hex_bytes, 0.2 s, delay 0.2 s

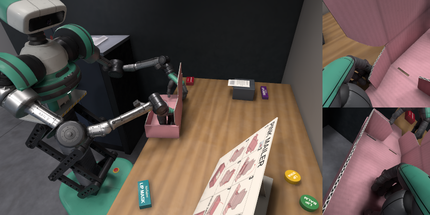R -42 630 754, -1 100 -5, 30 5 95, 33, tips 15 23 124, 22 72 125, 3 71 126, -12 71 122, -27 72 109. L 24 613 987, -19 95 -25, -87 -4 50, 65, tips 15 -7 124, 20 -87 125, 4 -87 125, -13 -87 122, -27 -89 109. Base. Camera 649, -5 57 82, 100 9 0

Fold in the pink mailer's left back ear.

8008008008008008008C48008008008008008008008008008008008008008008008CD7ED8617857A6A8553E800800800800800800800800800800800800800800800800800800
